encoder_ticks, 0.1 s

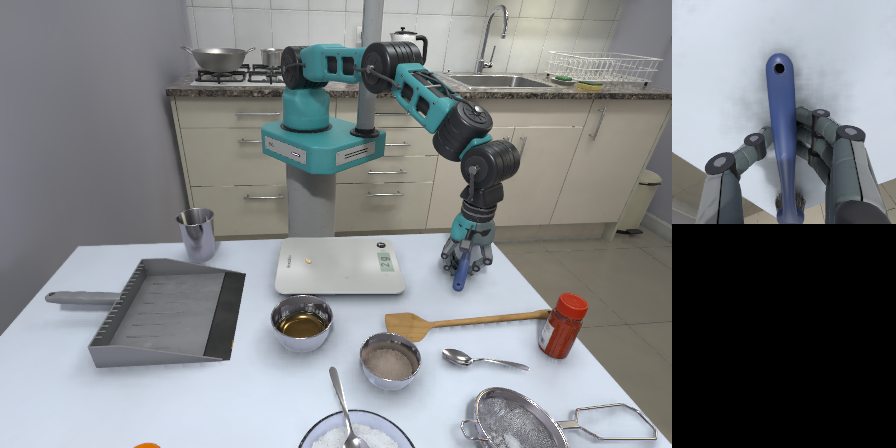R joints -76 78 43 -5 62 150, 160 643 17, -5 -3 -100, 35 -94 1, 17, tips 0 -16 122, 19 16 123, 0 16 123, -19 14 123. Camera 793 888 465, -63 -60 -50, -71 71 3
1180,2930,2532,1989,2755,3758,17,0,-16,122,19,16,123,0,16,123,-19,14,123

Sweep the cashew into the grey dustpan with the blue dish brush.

1181,2919,2538,1987,2760,3760,2,0,0,115,19,8,121,0,8,121,-19,5,120
